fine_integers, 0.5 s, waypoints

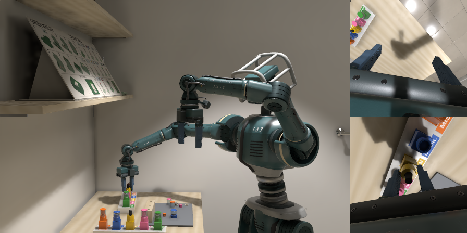R 427 -614 945, -1 -1 -100, -98 -22 1, 35. L 488 130 1289, 0 0 -100, 0 100 0, 110. Base. Camera 1217 1366 1485, -48 -88 -7, -88 48 0
42683,-61404,94541,24432,-19531,-61,3548,48849,12957,128875,5,31415,-10,11000,0,0,0

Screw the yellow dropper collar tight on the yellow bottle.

42666,-61378,94535,31033,-3932,-155,3548,48834,12959,128869,3,31416,-7,11000,-6,9,0
